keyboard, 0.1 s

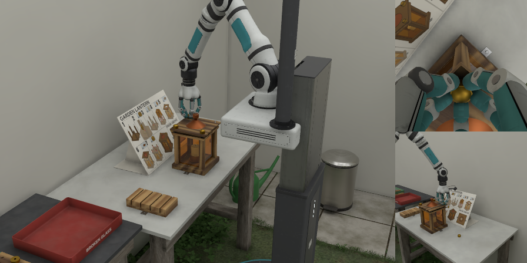R -44 852 2117, 0 100 -1, 79 0 -61, 19, tips 0 -17 146, 16 -5 146, 11 15 146, -10 14 146, -17 -6 146. Base. Camera 1073, 0 41 91, 100 1 0

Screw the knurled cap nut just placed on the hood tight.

> q1 thumb 0 -2 0 index 2 -1 1 middle 1 2 1 ring -1 2 1 little -2 -1 1
